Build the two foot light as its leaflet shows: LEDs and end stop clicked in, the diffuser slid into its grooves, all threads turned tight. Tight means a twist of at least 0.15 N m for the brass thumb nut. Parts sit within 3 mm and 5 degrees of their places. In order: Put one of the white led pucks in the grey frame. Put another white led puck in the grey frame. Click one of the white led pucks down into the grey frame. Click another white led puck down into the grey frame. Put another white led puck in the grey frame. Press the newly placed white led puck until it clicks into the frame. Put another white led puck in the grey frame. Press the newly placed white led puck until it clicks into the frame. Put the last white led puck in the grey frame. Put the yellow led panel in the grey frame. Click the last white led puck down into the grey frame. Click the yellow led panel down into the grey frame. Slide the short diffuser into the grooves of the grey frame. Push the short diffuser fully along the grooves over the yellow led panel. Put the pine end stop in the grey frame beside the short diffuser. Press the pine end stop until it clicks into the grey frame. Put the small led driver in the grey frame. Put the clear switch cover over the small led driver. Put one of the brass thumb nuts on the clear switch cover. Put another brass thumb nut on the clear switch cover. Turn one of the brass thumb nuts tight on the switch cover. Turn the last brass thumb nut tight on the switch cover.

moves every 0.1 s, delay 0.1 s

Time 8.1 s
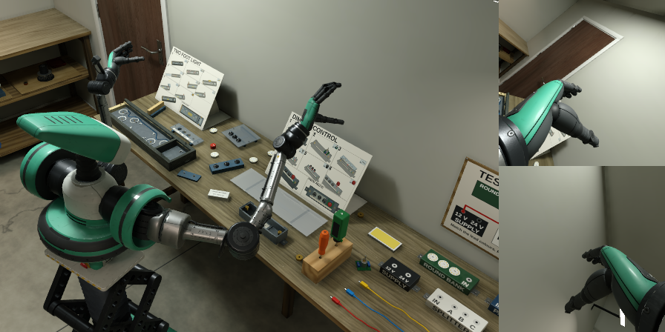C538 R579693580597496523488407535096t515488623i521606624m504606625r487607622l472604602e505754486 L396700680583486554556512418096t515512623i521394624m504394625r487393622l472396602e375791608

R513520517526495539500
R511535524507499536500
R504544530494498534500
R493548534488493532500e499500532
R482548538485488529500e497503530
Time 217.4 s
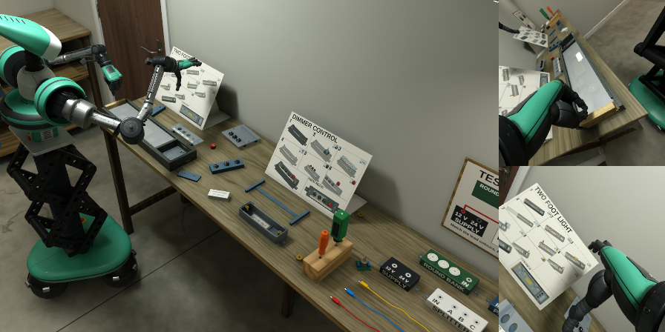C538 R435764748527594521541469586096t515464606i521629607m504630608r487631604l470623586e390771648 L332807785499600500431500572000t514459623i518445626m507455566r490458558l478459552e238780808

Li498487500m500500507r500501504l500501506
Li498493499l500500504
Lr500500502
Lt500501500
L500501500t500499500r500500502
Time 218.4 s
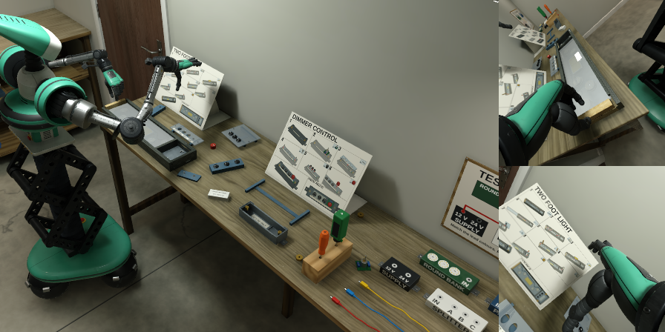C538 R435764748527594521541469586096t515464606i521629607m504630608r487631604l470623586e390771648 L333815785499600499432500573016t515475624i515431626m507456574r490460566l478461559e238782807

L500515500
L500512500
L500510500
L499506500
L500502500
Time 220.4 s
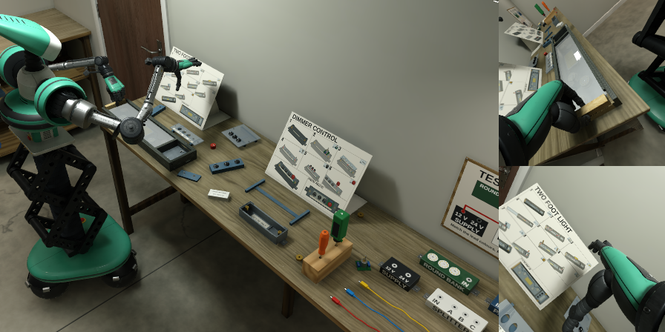C538 R435764747527594521541469586096t515464606i521629607m504630608r487631604l470623586e390771648 L333822785499600499432500573008t515471624i515440627m507456574r490460566l478461559e237785806

Li501504498l500500498
Lm500500497r500500497
Ll501499499
Ll501499499
Li500504499
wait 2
L500499500
L500498500
L500496500
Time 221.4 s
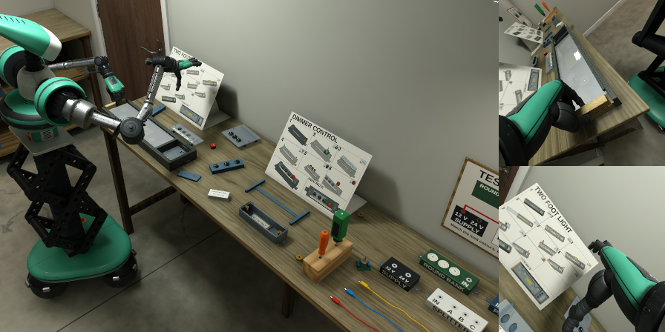C538 R435764747527594521541469586096t515464606i521629607m504630608r487631604l470623586e390771648 L333822785499600500432500573007t515470625i515440626m507456571r490460563l479460557e237785806

L500495500
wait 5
Lt500499500i500502500
Lt500499500i500499500
Lt500501500
Lt500502500i500498500
Lt500503500i500498500
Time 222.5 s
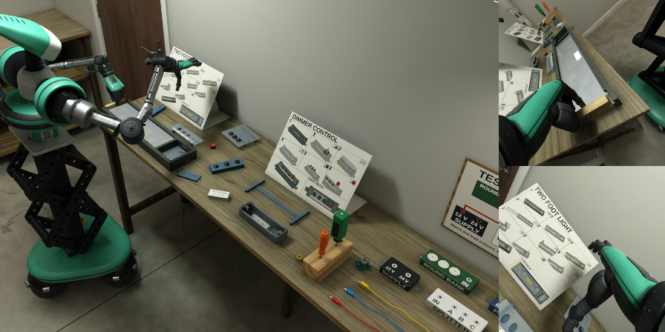C538 R435764748527594521541469586096t515464606i521629607m504630608r487631604l470623586e390771648 L333821785499600500432500573008t515471625i515438626m507456571r490460563l479460557e237785806

Lt500503500i499497500
Lt500506500i499492500m500500501r500500501l500500501
Lt501503500m500500502r500500502l500500502
Li500496499
Lm499500502r500500502
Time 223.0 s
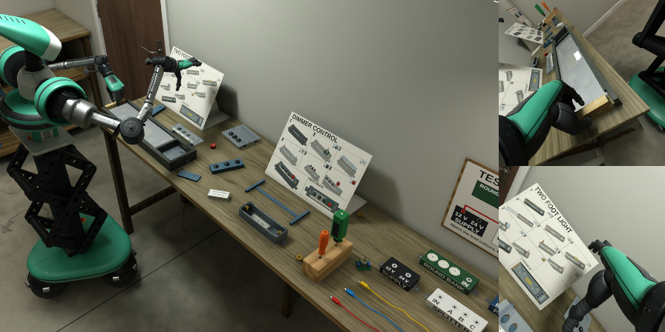C538 R435764748527594521541469586096t515464606i521629607m504630608r487631604l470623586e390771648 L333821785499600500432500573018t515476625i515431626m507456572r490460564l479460558e237785806

Ll500501501
hold
L499496500
L499489500
L500480500m500501501
L500474500
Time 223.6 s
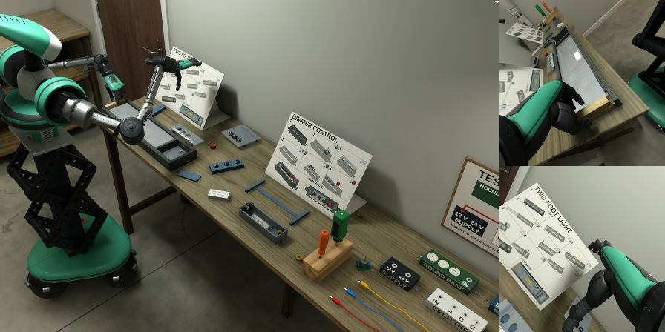C538 R435764748527594521541469586096t515464606i521629607m504630608r487631604l470623586e390771648 L333819785499600500431500573018t515476625i515431625m506456574r490460566l478461559e237784806

L500474500
L500478500
L500485499
hold
hold
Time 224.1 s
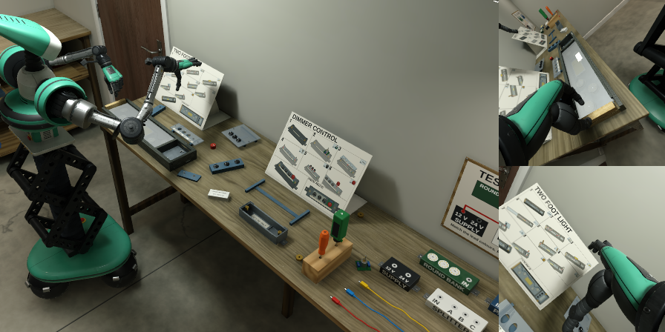C538 R435764748527594521541469586096t515464606i521629607m504630608r487631604l470623586e390771648 L333807785499600500432500573017t515476625i515431625m506457575r490460566l478461559e239781808

hold
Lt500501500i500498501
Lt499508501i499489502
Lt499521501i499477501
Lt500530499i500470498
Lt501527497i501476496
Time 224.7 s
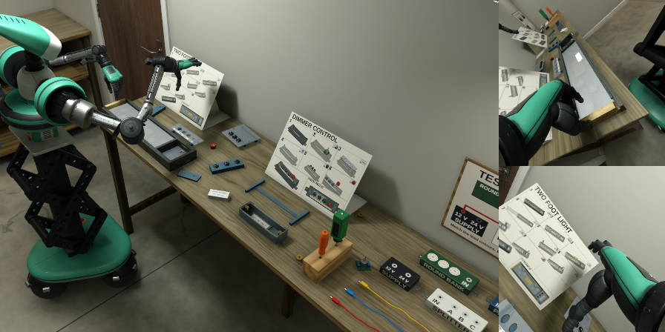C538 R435764748527594521541469586096t515464606i521629607m504630608r487631604l470623586e390771648 L333807785499600500432500573033t514485626i514418627m506457575r490460566l478461559e239781808

hold
hold
Li500499500
hold
hold
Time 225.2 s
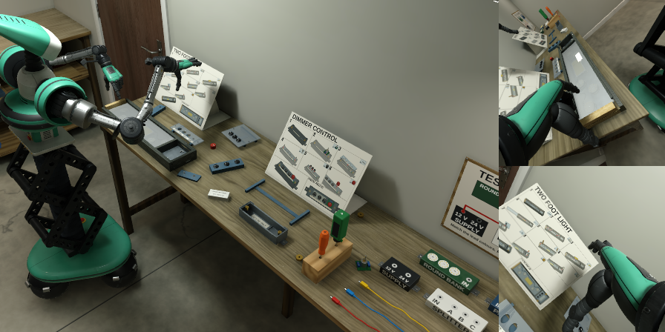C538 R435764748527594521541469586096t515464606i521629607m504630608r487631604l470623586e390771648 L333807785499600500432500573071t515512623i515394623m506457575r490460566l478461559e239781808

hold
hold
L504498501500496498500t500490501i500505501
L509497502501492496500t500485502i500511502
L513495502501488494500t500486499i500513501
L517494503501485493500t500489493i500513494
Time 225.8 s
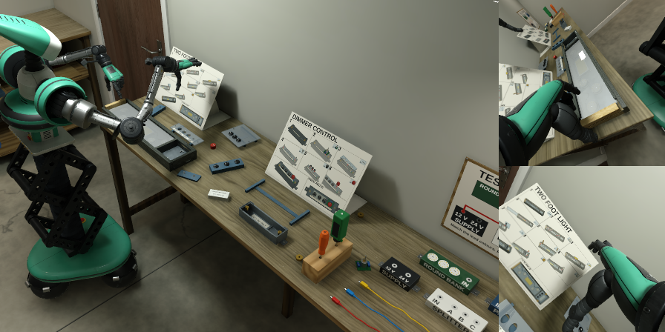C538 R435764748527594521541469586096t515464606i521629607m504630608r487631604l470623586e390771648 L335807785502600500428501569059t515503625i515401625m506457575r490460566l478461559e239781808

L519494503502484492500t500489486i500512489e498499500
L519495503502483493500t501490485i501512484
L519494503501483493500t501491489i501510488
L520494502500483493500i501508494
R500500500 L520494503499483494500i500502498
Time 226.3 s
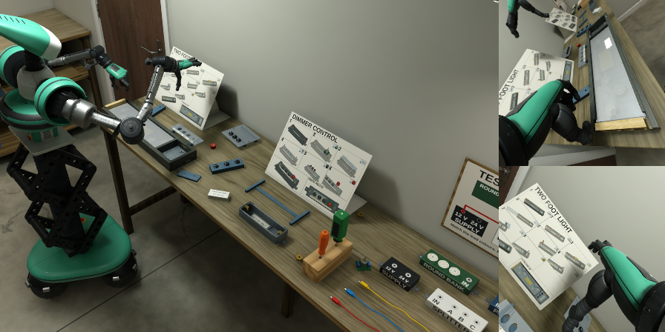C538 R435764748527594521541469586096t515464606i521629607m504630608r487631604l470623586e390770648 L345804787513599505411510545029t517484608i516423609m506457575r490460566l478461559e239782808

L520494503498483495500t499498499i500501499
L521494503498483495500t500493498i501506498m500500498r500500499l501500499
L521494503498483495500t500499500i500501500m500499500r500500501l501500500
L521494504497483495500t501495499i501506499m500500498r500500499l500500499
L521493504497482495500t500502501i499498501m500500501r500500501l500500501
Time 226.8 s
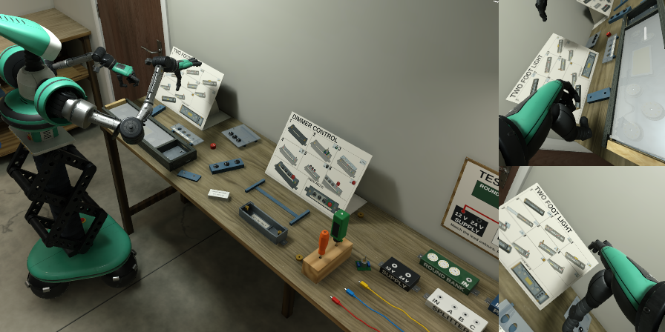C538 R435764748527594521541469586096t515464606i521629607m504630608r487631604l470623586e390771648 L356801789521598508403519515019t516477605i517429606m506457574r490460565l479461559e245785806

L521494503497482495500t500501501i500498501
L521494503497483495500
L521494503497483495500
L520494503497483495500
L520494503496483495500
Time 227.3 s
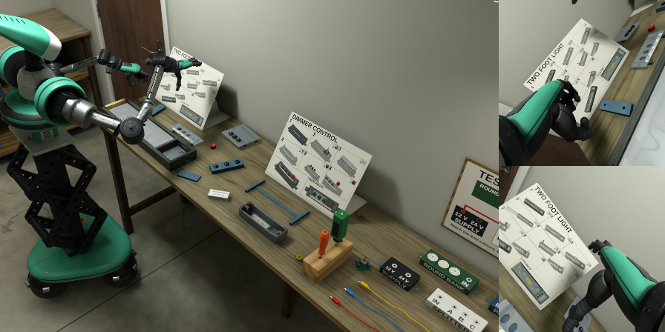C538 R435764748527594521541469586096t515464606i521629607m504630608r487631604l470623586e390770648 L368798791526596509406528482021t516479607i517428607m506457574r490460566l479461560e256790802

L521494503496483495500
L521494503496483495500
L520495503496484496500
L516495503497487496500
L512496502498490497500
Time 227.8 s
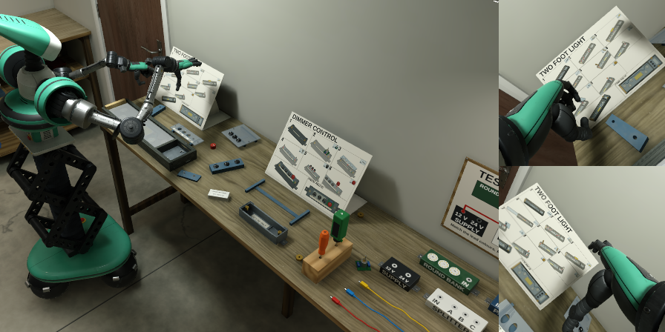C538 R435764748527594521541469586096t515464606i521629607m504630608r487631604l470623586e390770648 L379795793531594511419533452021t516479607i517428608m506457574r490460566l479461560e269793796

L506498501
hold
hold
hold
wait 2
B500497500
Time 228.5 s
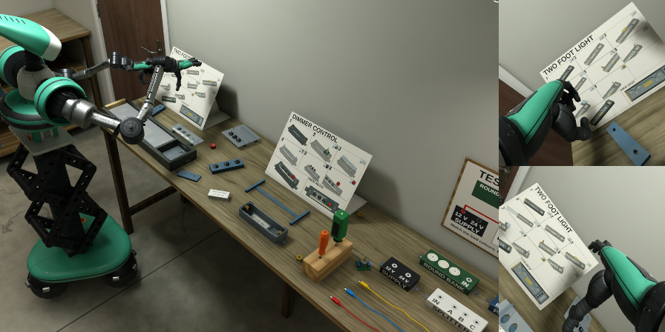C538 R435764748527594521541469586096t515464606i521629607m504630608r487631604l470623586e390771648 L383794794533594512424534444021t516479607i517428608m506457574r490460566l479461560e273793794

B501491500
B502483500
B503476500
B503470500
B504464500
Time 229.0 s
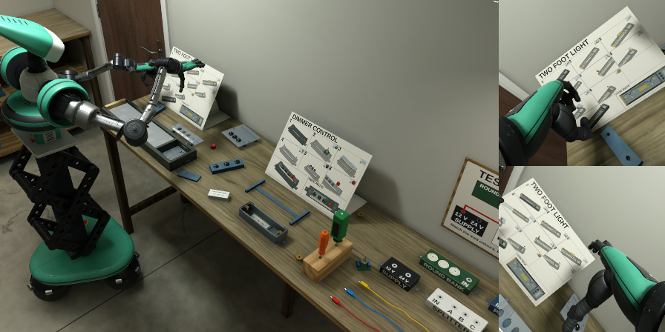C538 R440764743528594521541469586096t515464606i521629607m504630608r487631604l470623586e394770644 L388794789533594512424534444021t516479607i517428608m506457574r490460566l479461560e278793790

B504458500
B505454500
B505449500
B506445500
L501500499500499500500 B506442500
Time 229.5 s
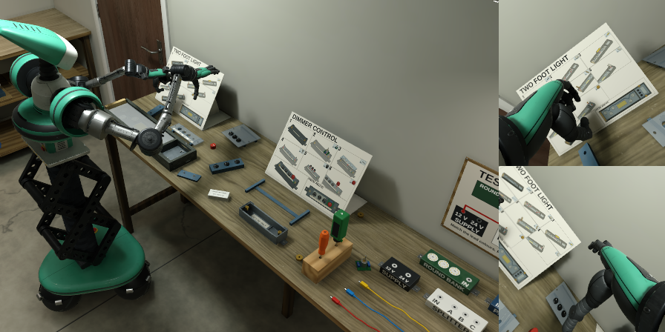C538 R459764726528594521541469586096t515464606i521629607m504630608r487631604l470623586e412770629 L407794773533594512424534444021t516479607i517428608m506457574r490460566l479461560e295793775

B507440500
B507438500
B507437500
B507436500
B507437500
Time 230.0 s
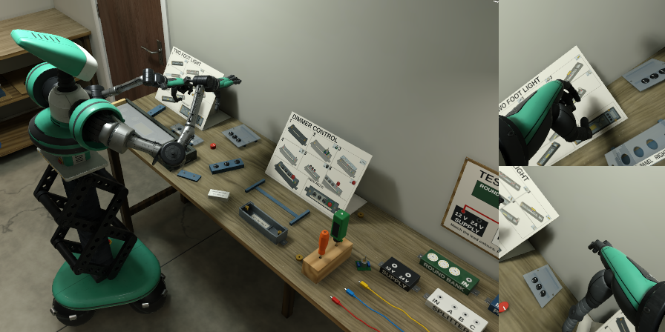C538 R484764705527594521541469586096t515464606i521629607m504630608r487631604l470623586e437771607 L432794751533594512425534443021t516479607i517428608m506457574r490460566l479461560e320793753

B506438500
B506440500
B506443500
B506447500
B505452500
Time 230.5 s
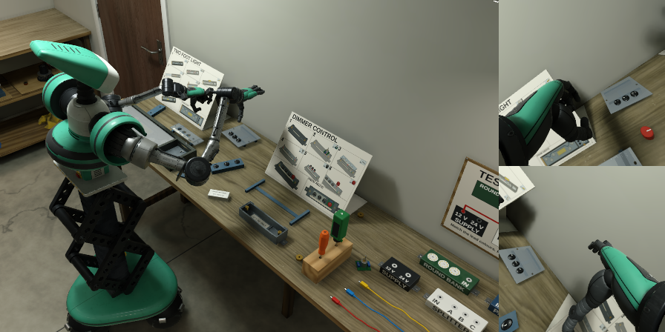C538 R509765683527594521541469586096t515464606i521629607m504630608r487631604l470623586e461770585 L457794729533594512425534444021t516479607i517428608m506457574r490460566l479461560e345793731

B505456500
B504461500
B504467500
B503473500
B502480500
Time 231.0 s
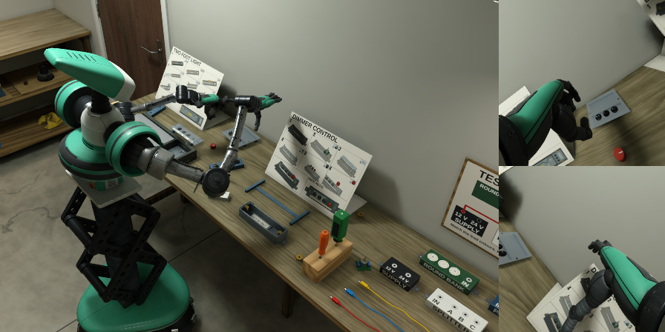C538 R525765669527594521541469586096t515464606i521629607m504630608r487631604l470623586e479771571 L473794715533594512425534444021t516479607i517428608m506457574r490460566l479461560e362793717

B501487500
B501494500
hold
hold
hold
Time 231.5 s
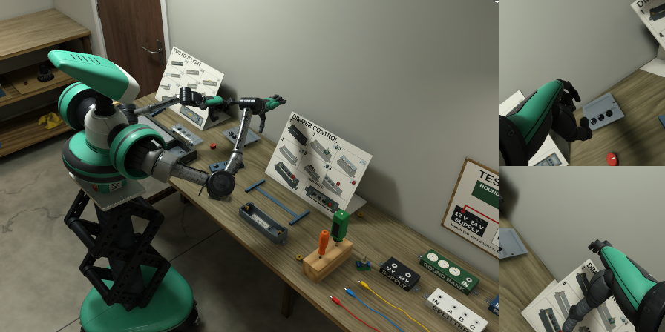C538 R529764666527594521541469586096t515464606i521629607m504630608r487631604l470623586e483771566 L477794712533594512425534443021t516479607i517428608m506457574r490460566l479461560e367793712

hold
hold
L505505503499500503500
L510511508498500507500
L517516512496501511500
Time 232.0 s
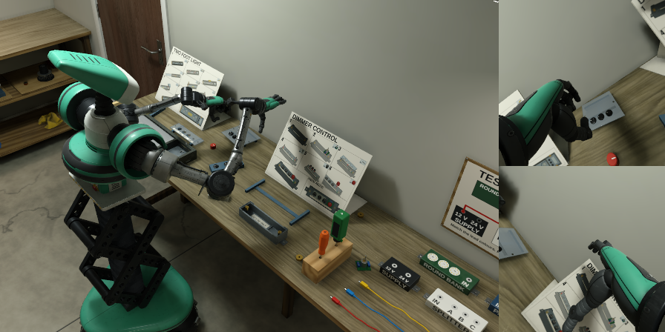C538 R528764666527594521541469586096t515464606i521629607m504630608r487631604l470623586e483771567 L478795713530595511424531443021t516479607i517428608m506457574r490460566l479461560e368793712

L521520514495501514500
L523522515495501515500
L522522514495501514500
L518518511496501511500
L512513508497501508500
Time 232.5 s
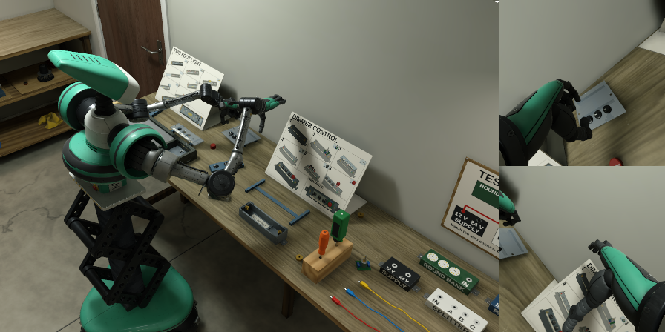C538 R529764666527594521541469586096t515464606i521629607m504630608r487631604l470623586e483770567 L488807721505600502418505443021t516479607i517428608m506457574r490460566l479461560e382785709

L506506505499500504500
hold
hold
hold
hold
